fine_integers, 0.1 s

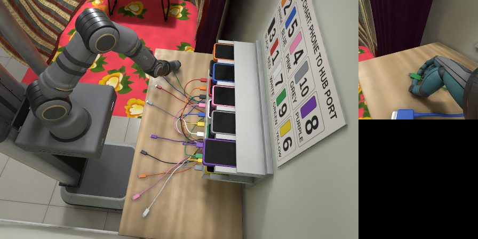R 384 385 -2, -19 46 -87, 91 41 2, 6, tips 16 25 90, 15 52 92, 5 36 62. Base. Camera 459 -325 832, -1 46 -89, 99 10 4
38408,38462,-225,-14542,-22538,-4149,616,1582,2526,9019,1529,5183,9152,525,3620,6234,0,0,0

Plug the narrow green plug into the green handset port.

38374,38537,20,-14544,-22550,-4141,193,1472,2685,9092,1529,4683,9152,525,3633,6215,-2,3,0
